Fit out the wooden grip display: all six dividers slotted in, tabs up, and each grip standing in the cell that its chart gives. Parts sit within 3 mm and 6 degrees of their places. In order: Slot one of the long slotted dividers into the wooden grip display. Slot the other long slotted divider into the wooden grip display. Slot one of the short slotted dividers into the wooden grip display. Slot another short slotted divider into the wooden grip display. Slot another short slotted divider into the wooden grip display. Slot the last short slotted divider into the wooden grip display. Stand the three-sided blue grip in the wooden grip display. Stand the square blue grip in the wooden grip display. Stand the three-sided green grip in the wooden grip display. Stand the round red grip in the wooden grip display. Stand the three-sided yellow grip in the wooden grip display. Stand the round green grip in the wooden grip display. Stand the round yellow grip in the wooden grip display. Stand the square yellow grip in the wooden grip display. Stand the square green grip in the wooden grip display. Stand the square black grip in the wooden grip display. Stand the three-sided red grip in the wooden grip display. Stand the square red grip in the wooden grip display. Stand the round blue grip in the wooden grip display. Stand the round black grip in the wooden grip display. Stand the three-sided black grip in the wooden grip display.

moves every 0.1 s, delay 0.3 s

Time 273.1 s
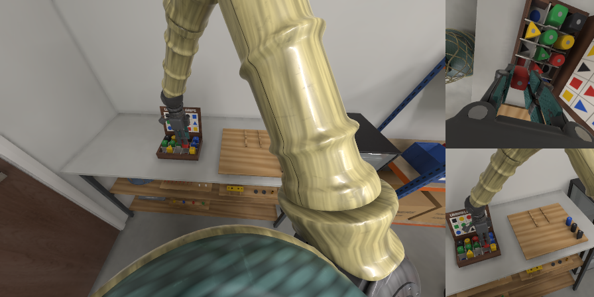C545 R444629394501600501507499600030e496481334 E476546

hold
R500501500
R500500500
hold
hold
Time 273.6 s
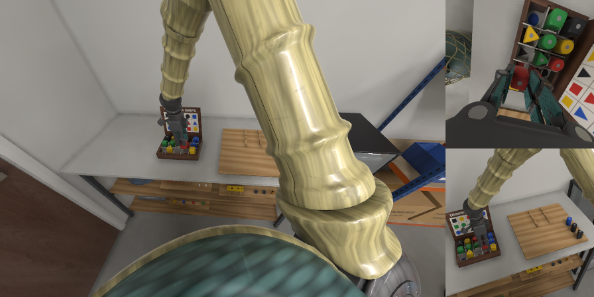C545 R442632394500600502507498600030e494483335 E476546

R500503500500499500500
R500508500e501504506
R501515500
R501520500
R500522500
R499521499
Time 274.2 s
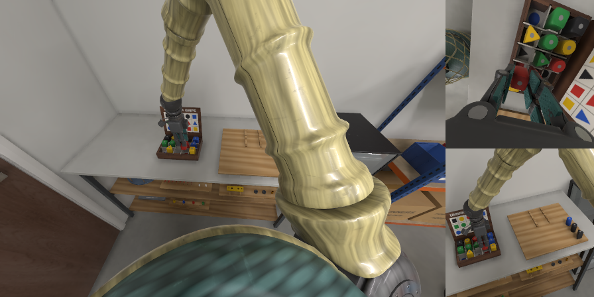C545 R442634394500600501506499600030e494484336 E476546

R500517499
R500512500
R500509500
R500507500
hold
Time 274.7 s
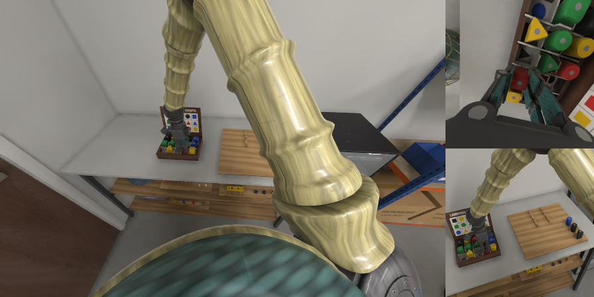C545 R442645394500600501506499600030e490490340 E476546

hold
hold
R500500500500500500510
R500500500500500500503
hold
hold
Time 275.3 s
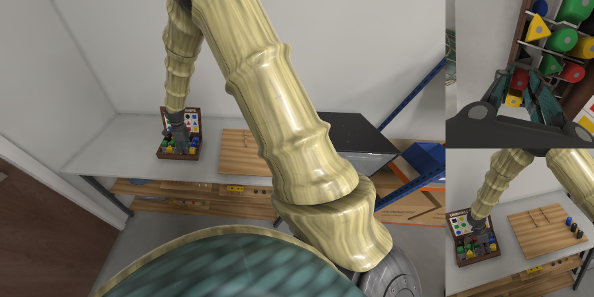C545 R442647394500600501506499600030e489492341 E476546

hold
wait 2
R500498499
R500495499
R501488500e507493497
R504483500500500500511e511489495
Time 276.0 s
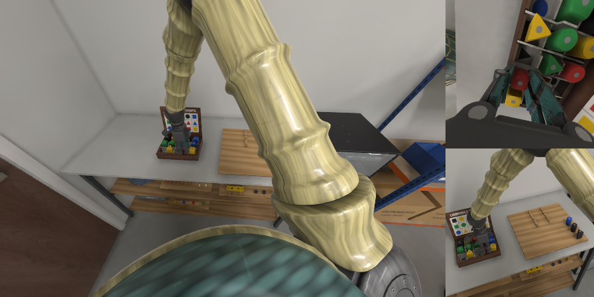C545 R442647394500600501506499600033e489492341 E476546

R515481500e517485495
R528483499e523483496
R540487500e529483499
R548492500e533485501
R552496501e534488503
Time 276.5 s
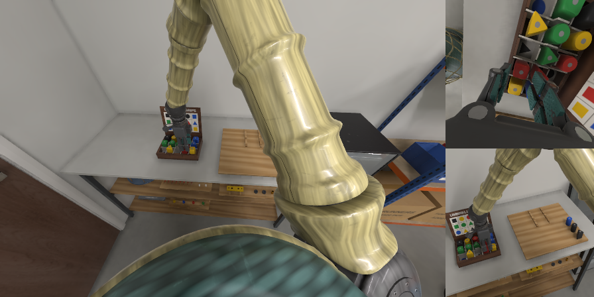C545 R447640394500600502506498600044e493487339 E476546

R553499500e534490503
R554499500e534491503
R554500500e534492503
R554500501e535493503
R553500500
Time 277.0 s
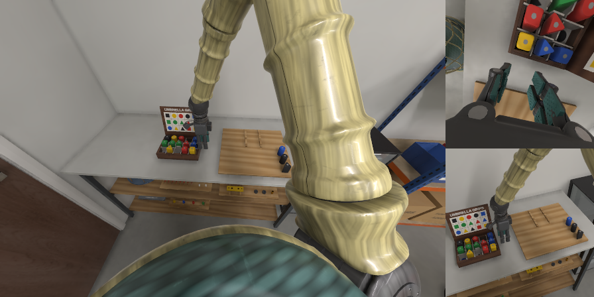C545 R473637394500600502506498600044e511479340 E476546

R554500500499500499500
R553499500
R554500501e537497500
R554500501e538497499
R554500500e537498498
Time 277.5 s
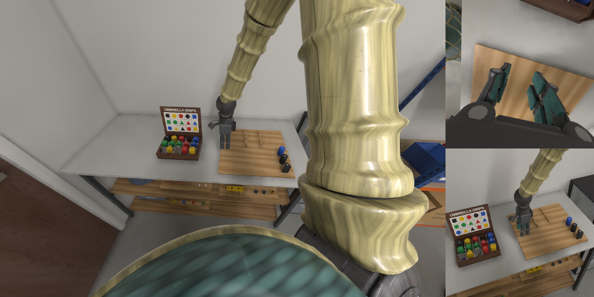C545 R502637395500600501506499600044e530476341 E476546

R553500500e536499497
R553500500
R554500500
R554499501
R553499501e538502494
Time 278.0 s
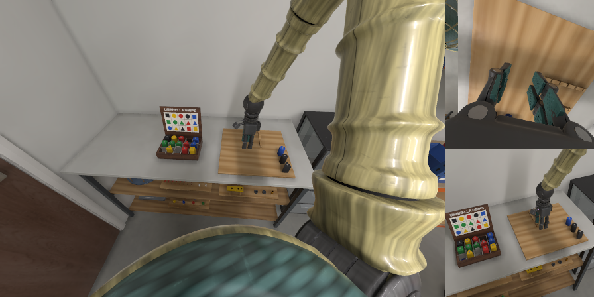C545 R531637395500600501506499600044e552475340 E476546

R553499501499500499500e539503493
R552500500e536504492
R548501500e532504491
R542501500e527505492
R532501501e519504495
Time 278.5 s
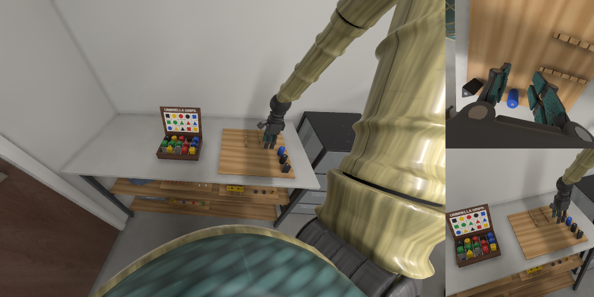C545 R559637396499600500506500600044e573476337 E476546

R523503500
R514504500
R506504500
R502504500
R500503500
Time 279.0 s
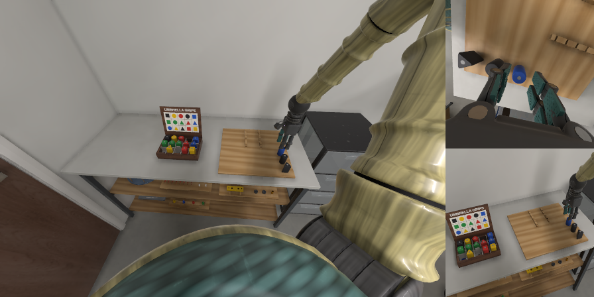C545 R578638396500600500506500600044e588478333 E476546

hold
hold
hold
R499504499
R499508499
R499512499
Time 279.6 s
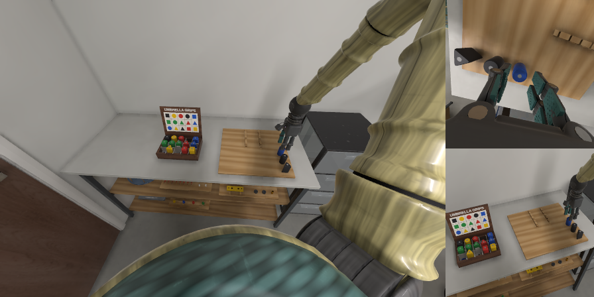C545 R579640396500600500506500600044e588479334 E476546

R499513500
R499511500
R499508500
R500504499
R500501499
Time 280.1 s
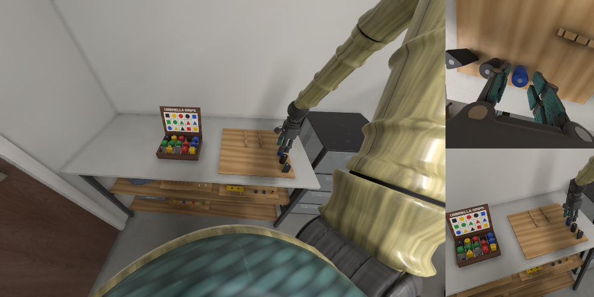C545 R579645396500600500506500600044e587482338 E476546

hold
R499499500500500500460
R499499500500500500460
R500499500500500500462
hold
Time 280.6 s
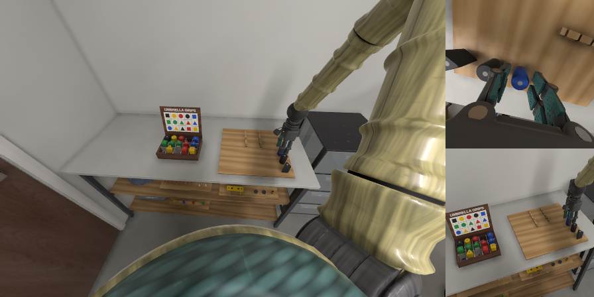C545 R579647396500600500506500600043e587483340 E476546

hold
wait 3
R499497500
R499494500
R499486499e504492490
R497478499e504488484
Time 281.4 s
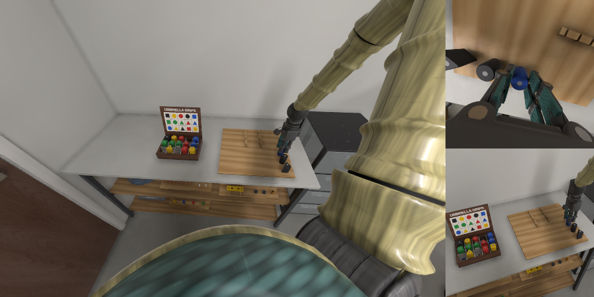C545 R579647396500600500506500600030e587483340 E476546

R488470499e496483481
R477466499e487480480
R462470500501500500500e476480487
R451479500e469484495
R445488501501500500500e464490502
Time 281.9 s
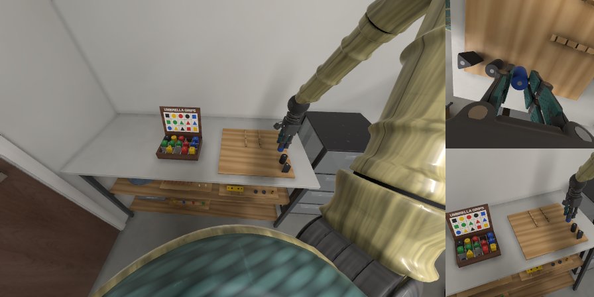C545 R575636396500600500506500600030e587478333 E476546

R443495501e463494505
R442498500e462496507
R441499500501500501500e462498507
R441500500e461499506
R442500500501500501500e461500505
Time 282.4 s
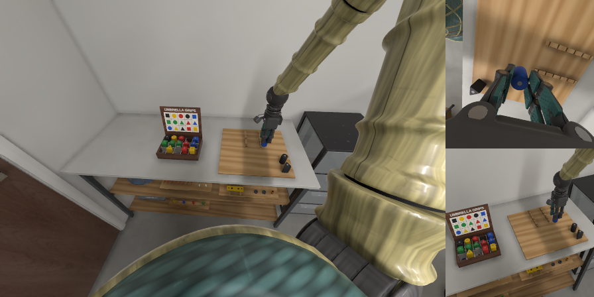C545 R548628396501600501506498600030e569470331 E476546

R442500500e461501504
R442499500501500501500e461502504
R442500500e461503503
R442500501501500501500e462504502
R441500501e462505500
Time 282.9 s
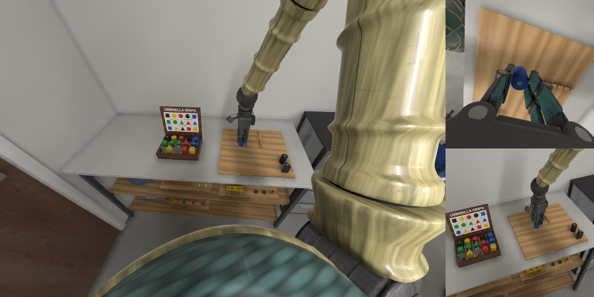C545 R517628395501600503506497600030e546469334 E476546

R442499500501500500500e462505499
R442499500e463506499
R442499500502500501500e463507498
R442500500e463509497
R442500500e464510496
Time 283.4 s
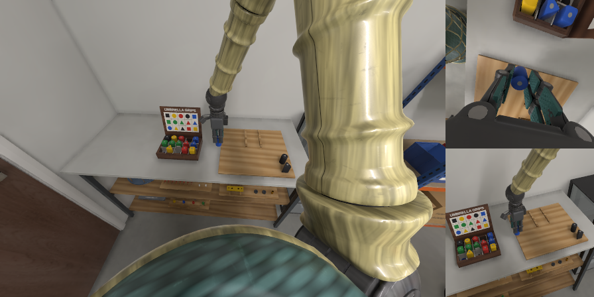C545 R487628395501600504507496600030e524472334 E476546

R442500500e464511496
R443500500501500501500e464512496
R443499500e466512495
R443499500501500500500e466514495
R443499500502500500500e466515495
